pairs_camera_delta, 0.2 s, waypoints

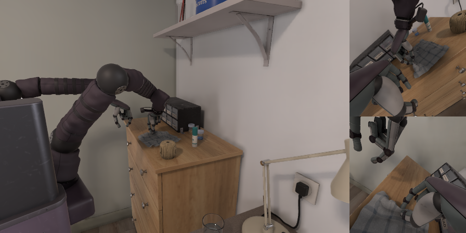R -131 88 1132, -4 94 34, -36 -33 87, 0, tips 14 36 140, 22 46 141, 7 38 65, -9 37 57, -23 35 52. L -290 48 1094, 0 97 26, -93 10 -36, 14, tips 15 -21 139, 15 -64 141, 7 -35 80, -9 -33 70, -22 -31 62. Camera 410, 0 -97 -26

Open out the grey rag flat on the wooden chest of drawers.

R: position x=-1 y=+7 z=+9 rotation rx=-4.6 ry=+0.6 rz=-2.3 thumb thumb_x=+2 thumb_y=+18 thumb_z=-6 index index_x=-3 index_y=-17 index_z=-9 middle middle_x=+0 middle_y=+0 middle_z=+0 ring ring_x=+0 ring_y=+0 ring_z=+0 little little_x=+0 little_y=+0 little_z=+0 | L: position x=+0 y=+0 z=+0 grip=-1 thumb thumb_x=-1 thumb_y=+1 thumb_z=+1 index index_x=+0 index_y=+0 index_z=+0 middle middle_x=+0 middle_y=+0 middle_z=+0 ring ring_x=+0 ring_y=+0 ring_z=+0 little little_x=+0 little_y=+0 little_z=+0
